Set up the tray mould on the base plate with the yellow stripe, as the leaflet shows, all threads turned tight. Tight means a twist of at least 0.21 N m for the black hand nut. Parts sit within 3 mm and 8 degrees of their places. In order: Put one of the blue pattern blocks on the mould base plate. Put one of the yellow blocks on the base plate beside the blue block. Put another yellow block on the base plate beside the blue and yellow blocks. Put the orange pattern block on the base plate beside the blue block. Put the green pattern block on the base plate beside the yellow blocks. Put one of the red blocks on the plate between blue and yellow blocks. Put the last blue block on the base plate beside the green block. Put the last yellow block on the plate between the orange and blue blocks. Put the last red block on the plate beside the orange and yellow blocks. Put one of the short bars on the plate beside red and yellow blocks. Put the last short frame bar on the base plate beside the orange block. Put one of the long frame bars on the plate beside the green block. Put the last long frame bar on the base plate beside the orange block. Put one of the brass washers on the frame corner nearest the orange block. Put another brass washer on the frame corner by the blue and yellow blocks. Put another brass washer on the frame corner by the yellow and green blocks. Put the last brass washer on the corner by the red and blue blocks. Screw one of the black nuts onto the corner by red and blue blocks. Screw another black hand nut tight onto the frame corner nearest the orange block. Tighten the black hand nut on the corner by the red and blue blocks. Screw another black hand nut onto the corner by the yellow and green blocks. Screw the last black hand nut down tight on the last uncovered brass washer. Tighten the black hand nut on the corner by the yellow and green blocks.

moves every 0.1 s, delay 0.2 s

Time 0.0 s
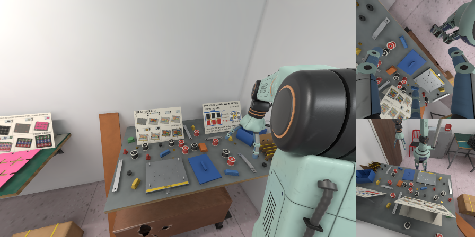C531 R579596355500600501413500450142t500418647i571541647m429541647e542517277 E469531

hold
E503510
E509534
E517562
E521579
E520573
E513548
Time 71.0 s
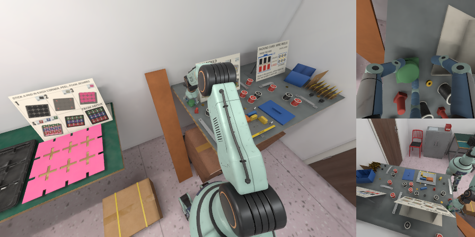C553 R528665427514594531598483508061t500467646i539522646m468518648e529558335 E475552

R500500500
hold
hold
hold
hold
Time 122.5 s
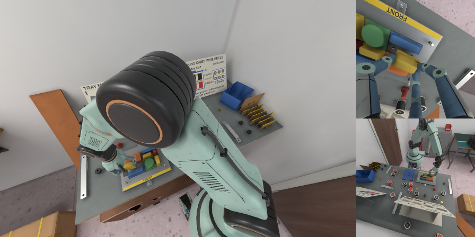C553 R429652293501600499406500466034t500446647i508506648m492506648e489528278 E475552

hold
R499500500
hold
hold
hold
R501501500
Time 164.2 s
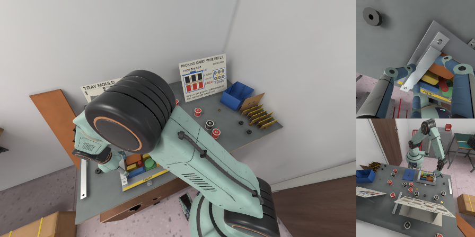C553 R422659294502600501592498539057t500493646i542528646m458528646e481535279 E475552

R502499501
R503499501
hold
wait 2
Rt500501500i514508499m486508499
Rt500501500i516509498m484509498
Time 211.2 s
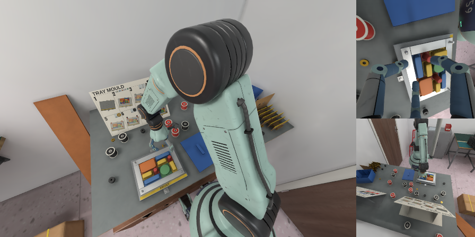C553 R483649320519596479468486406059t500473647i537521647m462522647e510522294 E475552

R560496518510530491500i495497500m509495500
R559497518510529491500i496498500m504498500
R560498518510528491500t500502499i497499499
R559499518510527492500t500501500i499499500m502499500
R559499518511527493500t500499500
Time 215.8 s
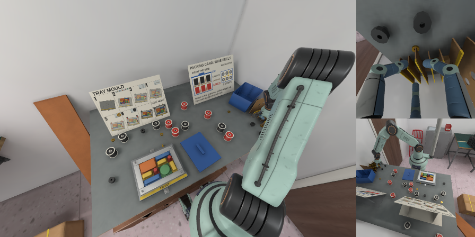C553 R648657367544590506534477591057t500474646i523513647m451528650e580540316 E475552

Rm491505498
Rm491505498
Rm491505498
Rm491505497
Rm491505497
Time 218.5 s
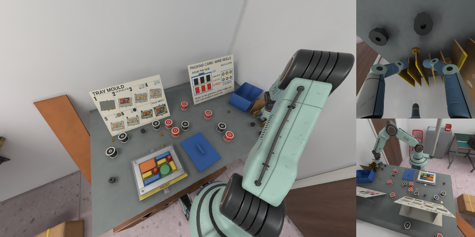C553 R649660367542591506535478591094t500474646i523513647m403556627e581542317 E475552

R501513500
R501511500
R501509501
R501506501
hold
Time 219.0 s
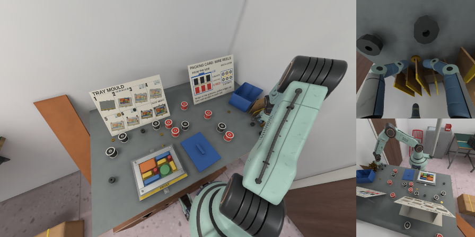C553 R650667367539592508534478591094t500474646i523513647m403556627e585547319 E475552

hold
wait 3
R501501500
R501502500
R501502500
R500502500
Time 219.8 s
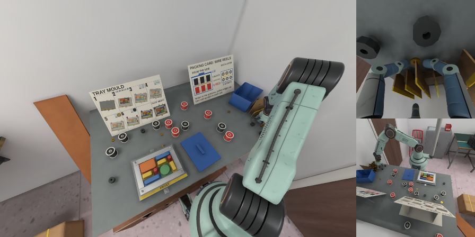C553 R650669367539592508534478591094t500474646i523513647m403556627e585548319 E475552

R500503500
R500500500
Rt500499501
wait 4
Ri497499500
Rt500502502i497499501
hold
Rt500502501i497499501
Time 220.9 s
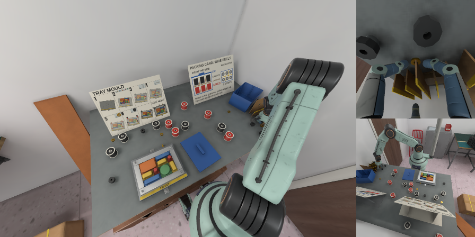C553 R650669367539592508534478591093t500474646i523513647m403556627e585548319 E475552

Ri497498500
Ri497498500
Ri496498499
Ri496498499
Ri496498499
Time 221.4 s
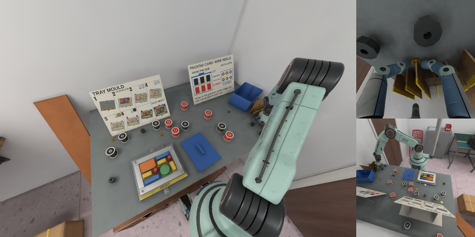C553 R650669367539592508535478591089t500477648i519511648m403556627e585548319 E475552

Ri497498499
hold
Ri499499500
Ri503501499
hold
hold
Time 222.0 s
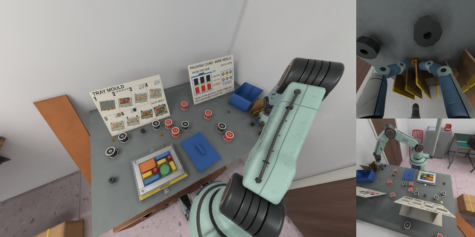C553 R650669367539592508534478591085t500477648i514508647m403556627e585548319 E475552

Ri504502500
Ri504503501
Ri504503501
hold
hold
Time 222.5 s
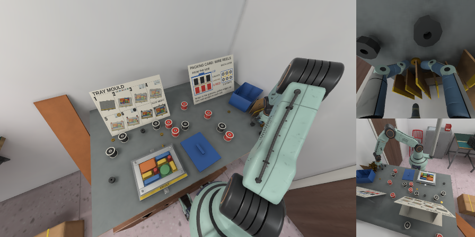C553 R650669367539592508534478591089t500477648i519511646m403556627e585548319 E475552

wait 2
R501501501497500499500
R501502502495500499500
R500501502496501499500
hold
R500501500500500500500t500501500
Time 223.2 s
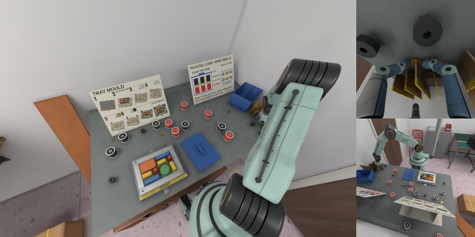C553 R651669367539592504534481592090t500477648i521512647m403556627e585549320 E475552

hold
Rt500501501
Rt500505500i496497501
Rt500508500
Rt500509499
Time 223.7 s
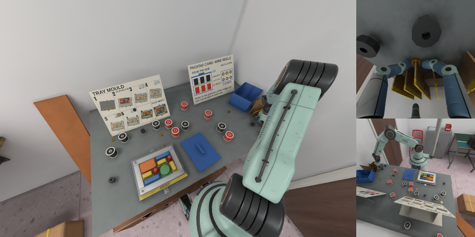C553 R650669368540592502535483592089t500478648i521512647m403556627e585550321 E475552

Rt500505498i496497500
Ri497496500
Rt500498499i496496500
Ri495496499
Rt500497501
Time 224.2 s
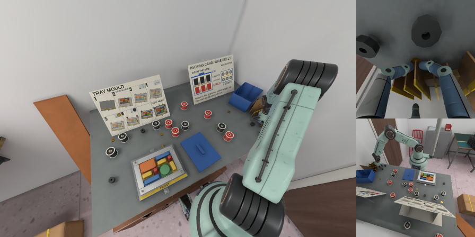C553 R650669368540592502535483592078t500487646i515508647m403556627e585550321 E475552

Ri496497498
Ri498499498
Rt500498502i500501499
Ri501502499
Rt500497502i502502499
Ri501502499
R500501500t500499499i500499500
R500502500t500500498
R498502500t500501497
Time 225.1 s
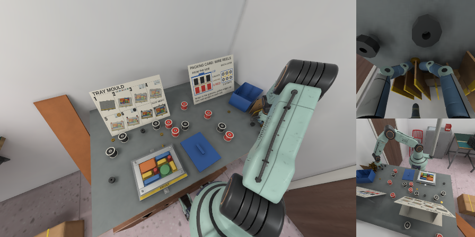C553 R650669368540592502535483592081t500483648i514509646m403556627e585550321 E475552

R496500499t500502497i499499500
R493500498t500503499i499499501
R491500498t500502501i499498501
R489500498
R489501497t500502502
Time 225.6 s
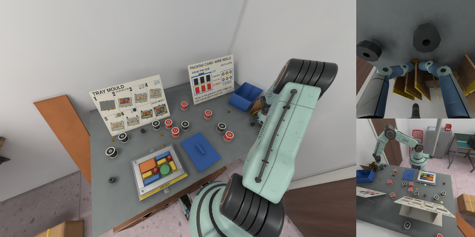C553 R648670367540592503535482592079t500486645i513508647m403556627e584549321 E475552

R491501498t500500502i500497499
R493501498t500498502i501496498
R496502499t500495502i504495499
Rt500492501i504495498
hold
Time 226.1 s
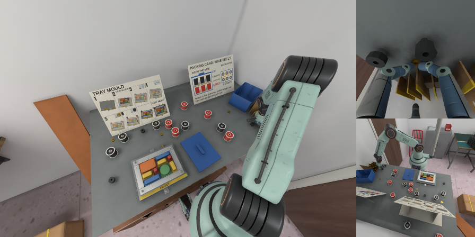C553 R644669366540592503535482592077t500487647i513508647m403556627e582547321 E475552

hold
hold
hold
R500500499500500503500
R501496499499500505500t500503500i495503501
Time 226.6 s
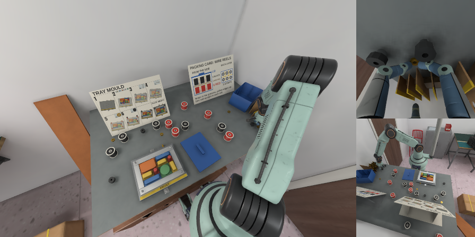C553 R644669366540592503535482592082t500483647i516505645m403556627e581547321 E475552

R502490500499500508500t500507499i492504501
R501484500499500512500t500506499i494504501
R502479500499500515500t500501500i500500501
R502481501499500513500t500498500i503499500
hold
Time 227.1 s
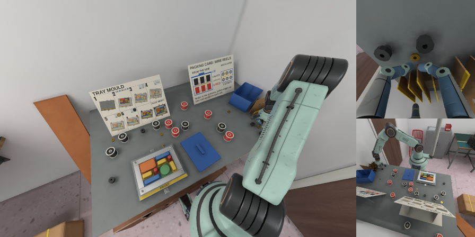C553 R644664366525597501537489592076t500487646i510509647m403556627e584545318 E475552

R500498500500500502500
hold
hold
R500497500500500502500
R501494500500500505500
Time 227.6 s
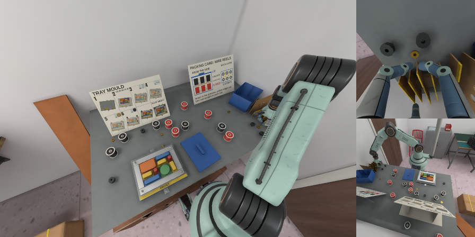C553 R644661366517599501538493592079t500485646i513508646m403556627e586545316 E475552

R501489500499500508500
R501486501499500510500
R501488501500500509500
R501493501500500506500
R500497501500500504500
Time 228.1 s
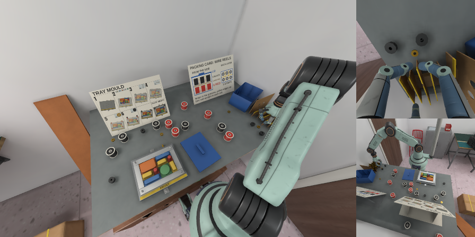C553 R644656366504600500538498592079t500485647i513508647m403556627e589545315 E475552

hold
hold
hold
Rt500490503i508505503m503498503
Rt500473507i522513506m511493511
Rt500452505i544525504m517490514
